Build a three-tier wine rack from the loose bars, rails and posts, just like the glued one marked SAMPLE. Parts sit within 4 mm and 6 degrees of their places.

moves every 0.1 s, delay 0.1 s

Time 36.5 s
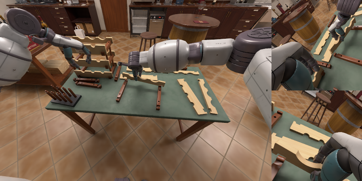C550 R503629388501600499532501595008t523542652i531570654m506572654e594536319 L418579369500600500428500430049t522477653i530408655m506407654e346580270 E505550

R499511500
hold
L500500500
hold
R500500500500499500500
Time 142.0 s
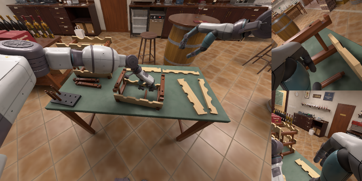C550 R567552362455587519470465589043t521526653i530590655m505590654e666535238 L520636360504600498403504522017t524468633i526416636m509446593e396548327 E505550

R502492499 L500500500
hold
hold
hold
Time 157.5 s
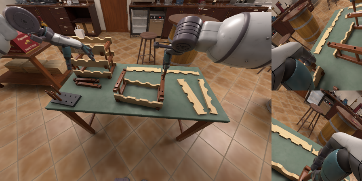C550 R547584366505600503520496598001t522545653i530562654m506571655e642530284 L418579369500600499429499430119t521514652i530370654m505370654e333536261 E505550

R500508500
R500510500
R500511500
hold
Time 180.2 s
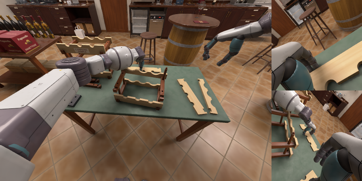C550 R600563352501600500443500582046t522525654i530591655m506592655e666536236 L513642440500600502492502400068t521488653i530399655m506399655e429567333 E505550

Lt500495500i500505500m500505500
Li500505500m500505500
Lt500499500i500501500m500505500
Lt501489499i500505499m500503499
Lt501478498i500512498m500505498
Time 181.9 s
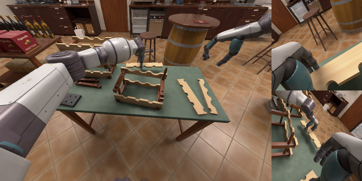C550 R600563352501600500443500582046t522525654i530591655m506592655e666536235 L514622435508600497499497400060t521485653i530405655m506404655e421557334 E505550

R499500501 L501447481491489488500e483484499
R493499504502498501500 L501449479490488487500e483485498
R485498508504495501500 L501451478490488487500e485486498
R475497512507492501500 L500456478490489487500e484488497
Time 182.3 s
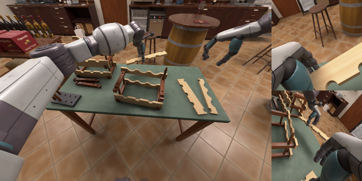C550 R597563354500600503441497580046t522525654i530591655m506592655e666536237 L515597425530595487517481403060t521485653i530405655m506404655e413550333 E505550

R468496516509490501500 L501460478490489487500
R462496519510489502500 L500466478490489487500
R459496521511488502500 L501470478490489487500
R458495522512487502500e491505526 L501475478489488487500
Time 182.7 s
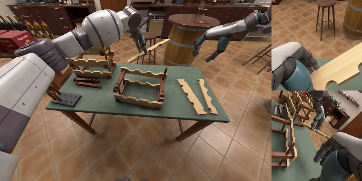C550 R582561363496598517429486569046t522525654i530591655m506592655e663538246 L516582415549585482527465410060t521485653i530405655m506404655e407549331 E505550

R458495522512486502500e490504526 L502479478489488486500
R459495522512486502500e488506528 L501485477490489487500
R458495522512487503500e488508527 L501489477491489487500
R458496522512487503500e485510530 L501496477490489487500
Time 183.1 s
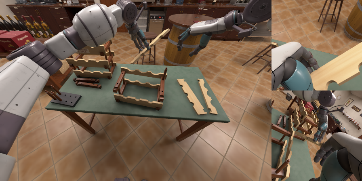C550 R564559373489594532417473549046t522525654i530591655m506592655e658540259 L517575406567572481534447422060t521485653i530405655m506404655e400552328 E505550

R458495523512487502500e484510530 L501498477490489486500
R459495523513487502500e483511529 L501500477490488487500
R459497522512487503500e481514530 L501503477490489487500
R463495520511488503500e480514529 L502502479492490488500e484515489
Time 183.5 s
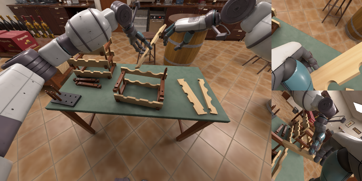C550 R548557383480588544411465529046t522525654i530591655m506592655e651545272 L519574397581557485536433435060t521485653i530405655m506404655e393559323 E505550

R467497518509489502500e481513526 L502502480492491489500e485513489
R475497514508492501500 L501500485494493491500
R483499509506495501500 L501502489496495494500
R492499504503497501500 L501500494498498497500
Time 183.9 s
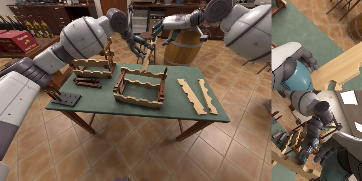C550 R535555390471581551409461511046t522525654i530591655m506592655e644549281 L520574390590544491533422447060t521485653i530405655m506404655e388563319 E505550

R498499501
R500499500 L500499500
hold
R499501500t500504500i500497500m500498500
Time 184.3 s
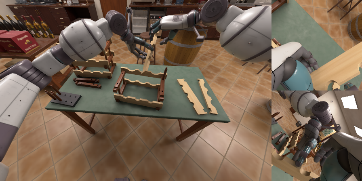C550 R533554391470580551409460509046t522525654i530591655m506592655e643550282 L520574389590542491532421448060t521485653i530405655m506404655e387564319 E505550

R498505503500501500500t500507500i500494500m500495500
R497510506i500494500
R496514508t499505500i500494500m500495500
R495516510t499505500i500494500m500495500
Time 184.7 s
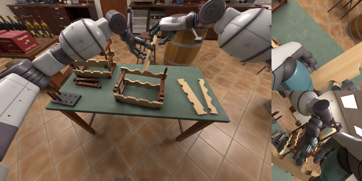C550 R532558393470580552409460510034t522532654i530584655m506586655e642551283 L520574389590542491532421448060t521485653i530405655m506404655e387564319 E505550

R494516510t500504500i500494500m500495500
R494514509t500505500i500494500m500495500e495504505
R495512508t500505500i500494500m500495500
R497510506500501500500t500505500i500494500m500495500
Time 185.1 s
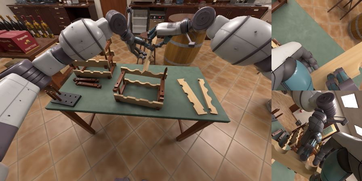C550 R530564397470580552409460510023t521536654i530578655m506581655e639554286 L520574389590542491532421448060t521485653i530405655m506404655e387564319 E505550

R498506503t500505500i500493500m500495500
R499502501t500505500i500496500m500495500
Rt500505500i500499499m499495500
Rt500500499m499495500
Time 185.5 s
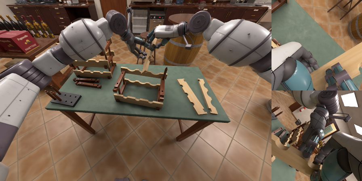C550 R529566398471580552409460511012t521542654i530573655m506574655e639554286 L520574389590542491532421448060t521485653i530404655m506404655e387564319 E505550

Rt500502499i500497499m500499500
Rt501512496i500490497m501497498
Rt502523493i499484495m501495497
Rt503530489i499480493m500491496
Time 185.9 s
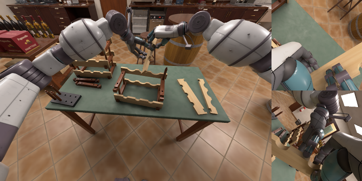C550 R529566398471580552409460511009t522543653i530572655m506573654e639554286 L520574389590542491532421448060t521485653i530405655m506404655e387564319 E505550

Ri499480492 Lt502477497i499514498m500508498
Rm500491496 Lt500492500i500505500m500503500
L499500500t500501500i501500500m500499500
Li501500500
Li500499500
Lt500501500m500499500
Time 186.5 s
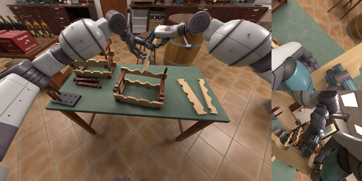C550 R529566398471580552409460511008t521543653i529571655m505572654e639555286 L519574389590542491532421448065t521487653i530402655m506402655e387564319 E505550

L498499500t500503500i500497500m500497500
L493496500t500506500i500492500m500492500
L487493501t500508500i500489500m500489500
L480491502i500491500m500490500
L476489502t500503500m500495500
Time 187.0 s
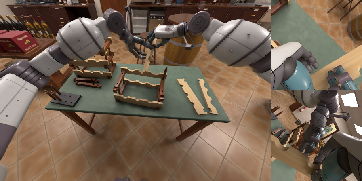C550 R529566398471580552409460511008t521543653i529571655m505572654e638555286 L516572389590542491532421448081t521494653i530393655m506393655e384563318 E505550

L477489502t500500499
L483492501t500499500
L491497500
L498499500
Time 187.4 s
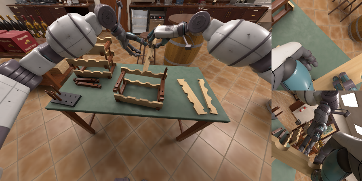C550 R529566398471580552409460511008t521543653i529571655m505572654e639555286 L507568390590542491532421448084t521494653i530390655m506390655e379561315 E505550

hold
hold
L496492497500501501500t500498500m500502500e496492499
R500498499 L491485493501502502500t500495500i500504500m500505500
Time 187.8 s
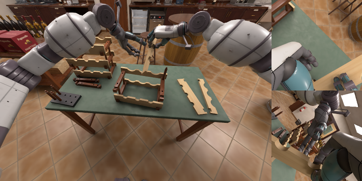C550 R529566398471580552409460511008t521543653i529571655m505572654e639554286 L506567390590543491532421448083t521494653i530390655m506390655e379560315 E505550

R498493495499503501500 L481482485504505504500t500491500i500507500m500508500
R496487490497506501500 L471486477506508506500t500489500i500510500m500510500
R494477484495510501500 L462488472507510507500t500489500i500510500m500511500
R493470480494514502500 L458492470507511508500t500490500i500511500m500511500
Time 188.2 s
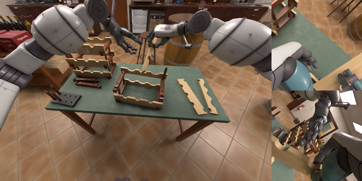C550 R528561395474582551411459520008t521543653i529571655m505572654e640549285 L495561381585550486532428439061t521483653i530400655m506401655e369556309 E505550

R492466477493516502500 L456496471508512508500t500491500i500511500
R491465475492517502500e505468496 L456499472508513509500t500492500i500506500m500506500e466489469
R491465476492517503500e503470498 L455501473507512509500t500498500i500505500m500504500
R491466476492517503500 L454501475508512509500t500498500
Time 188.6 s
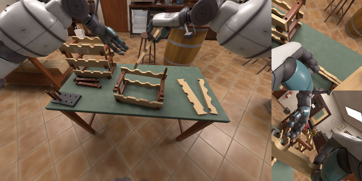C550 R525549386482586548419460543008t521543653i529571655m505572654e643536283 L478561370576561479529438427043t521473653i530410655m506410655e355552296 E505550

R490470476492517502500 L454503476508512509500t500497499i500505499m500503499
R490472476492518502500 L454503477508512509500t500499500i500501500m500501500
R491480477491518502500 L453505478507513509500t500499500e472488459
R491486477492518502500 L452505479507513509500
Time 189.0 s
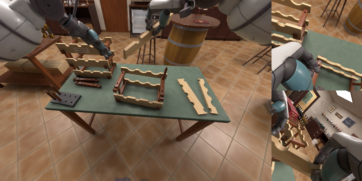C550 R521536374491591540437464569008t521543653i529571655m505572654e641527285 L455563359562574475521453414039t521472653i530413655m506412655e342548279 E505550

R490492476492517502500 L452505481508512509500
R491499476491517502500 L452507482508512509500
R491505477491518502500 L451507484508512509500
R491511477492518501500e486488513 L451509485508511509500
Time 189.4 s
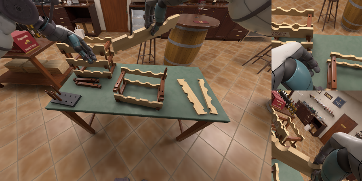C550 R518534365496595532456469585008t521543653i529571655m505572654e636522290 L436566352549583474511465407039t521472653i530413655m506412655e332543260 E505550

R491518476492517501500e484489513 L451510486508511508500
R491523476491517501500e483494515 L451511487507511508500
R491528476491518502500e482497516 L451512489508511509500
R492536477491518502500 L451516490508511509500
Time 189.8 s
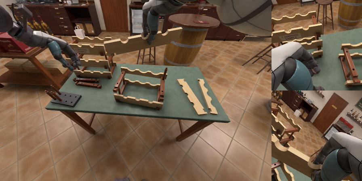C550 R514544354500598520484480597008t521543653i529571655m505572654e630519296 L412571346532592478497478402039t521472653i530413655m506412655e326536240 E505550

R492540477491517502500 L451516492508511508500
R492545477491517501500 L452520493507511508500
R492548478491517501500e478516519 L454522495507510508500
R492552480492515501500e479520517 L455525496507510508500
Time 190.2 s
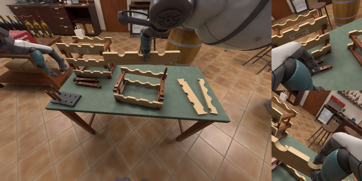C550 R511559345500599511507489599008t521543653i529571655m505572654e622525303 L393578344520597484484487402039t521472653i530413655m506412655e325528223 E505550

R494555483493512501500e484525513 L455528496507510508500
R496555487495509500500e488528510 L457531497507509507500e501493479
R498551493497505500500e494528505 L459533498506508507500
R498546497498502500500e497526502 L462535499506508506500
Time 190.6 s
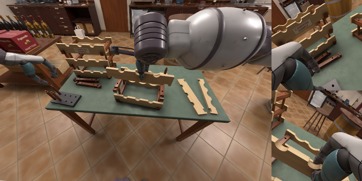C550 R509585338499600503524498597008t521543653i529571655m505572654e617537307 L372593343507600493470496405039t521472653i530413655m506412655e325525215 E505550

R500536499e499520500 L468536499505507505500
R500525499e501515499 L477535500504505504500
R500512499e501507499 L487529500502503503500
L493522500
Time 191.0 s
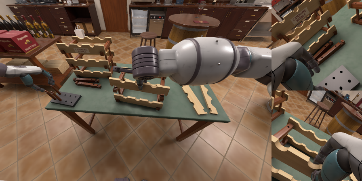C550 R508597338499600502525499597008t521543653i529571655m505572654e617543307 L361607343501600499463499407039t521472653i530413655m506412655e325525213 E505550

L498513500
hold
hold
hold
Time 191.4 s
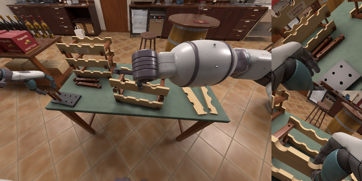C550 R508597338499600502524499597008t521543653i529571655m505572654e617543307 L361611343501600498462499407039t521472653i530413655m506412655e325525214 E505550

R501502500
R501505500500501501500
R501509500
R501511500
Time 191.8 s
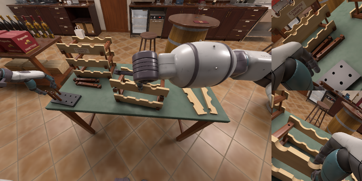C550 R509600338498600502525499597008t521543653i529571655m505572654e617545306 L361611343501600498462499407039t521472653i530413655m506412655e325525214 E505550

R500508500
R500503500
hold
hold
hold
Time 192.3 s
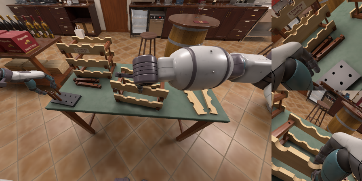C550 R509601338498600502525499597008t521543653i529571655m505572654e617546306 L361610343501600499462499407039t521472653i530413655m506412655e325525214 E505550

R500500500
R500503500
R500506500
R500508500
R500508500
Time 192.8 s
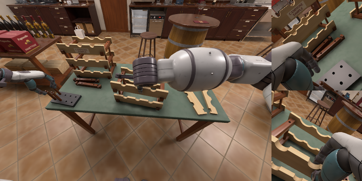C550 R509603338498600502525499597008t521543653i529571655m505572654e617548306 L361610343501600498462499407039t521472653i530413655m506412655e325525214 E505550

R500505500
hold
hold
Rt502521493i500485495m501493497 L501507499t500499500i500503499m500503499
